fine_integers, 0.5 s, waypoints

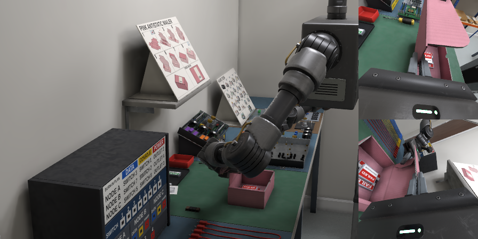R 346 -39 204, 25 97 -3, 11 1 99, 2. L 376 110 132, 4 -88 -47, -100 -4 -1, 6. Base. Camera -169 1807 814, 39 -88 -27, -91 -40 -1
34645,-3916,20379,3835,21530,21126,208,37619,10975,13165,15942,-15412,9691,620,0,0,0

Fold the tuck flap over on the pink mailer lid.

33528,-3861,21879,6472,22869,21255,1877,37585,10970,13168,16031,-15283,9645,0,17,1,0
